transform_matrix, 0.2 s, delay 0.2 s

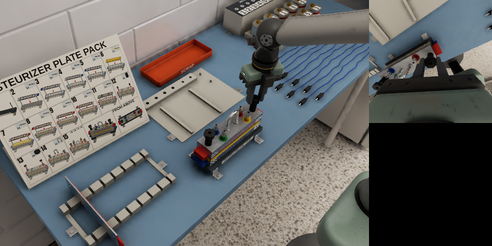R 476 118 1015, 0 0 -100, -40 -92 0, 29. Base. Camera 95 825 1724, 47 -50 -73, -70 -71 4
matrix: 0.915 -0.403 -0.001 0.476 -0.403 -0.915 -0.003 0.118 0.000 0.003 -1.000 1.015; gripper: 0.029
base: 0.000 0.000 0.000

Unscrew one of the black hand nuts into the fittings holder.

matrix: 0.876 0.482 0.002 0.475 0.482 -0.876 -0.002 0.117 0.001 0.003 -1.000 1.015; gripper: 0.001
